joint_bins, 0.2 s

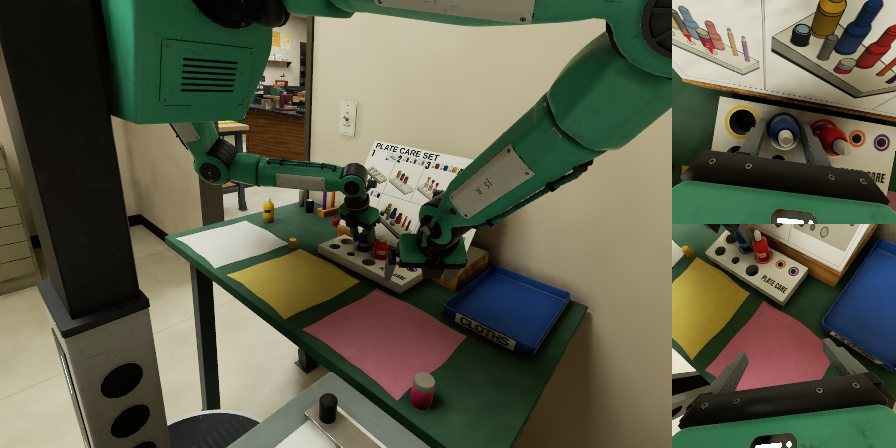R joints 49 83 -107 122 -161 16 -144, 357 -355 146, 40 38 -83, 71 -71 1, 110. L joints 26 0 -57 76 5 -79 57, 548 -63 61, 34 1 -94, 1 -100 0, 50. Torso joints 908. Base. Camera -231 -664 507, 68 63 -38, 69 -72 6

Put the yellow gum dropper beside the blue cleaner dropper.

128 128 128 128 128 128 128 255 127 132 125 143 129 118 131 116 128 128 128 128
